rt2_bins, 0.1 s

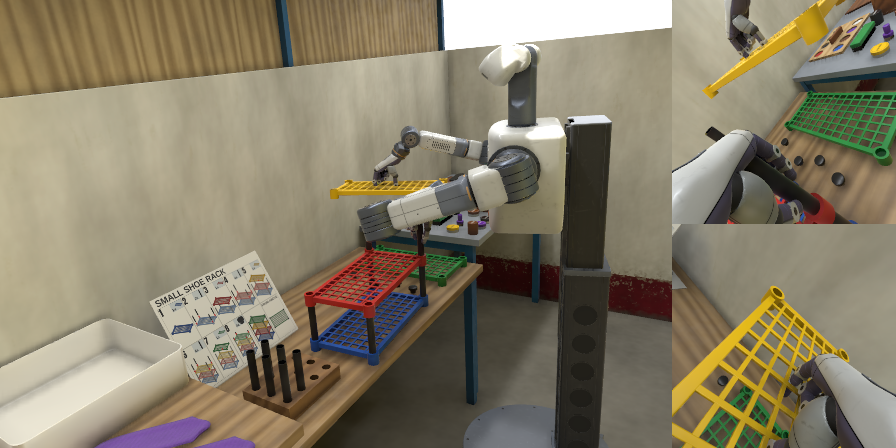R 550 -450 352, 0 1 -100, 100 2 0, 34, tips 16 11 124, 16 75 125, 6 45 63, -10 43 56, -22 42 51. L 371 -174 254, 12 -12 -99, -68 71 -17, 21, tips 15 -25 125, 24 -60 126, 6 -61 126, -10 -40 62, -21 -39 56. Base. Camera 50 1474 848, 33 -89 -30, -94 -32 -10

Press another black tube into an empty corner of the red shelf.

0 128 128 128 128 128 128 206 128 128 128 128 128 128 128 128 128 128 128 128 128 128 128 128 128 138 131 130 128 149 128 127 128 128 129 128 128 129 128 128 128 130 128 128 129 128 128 128
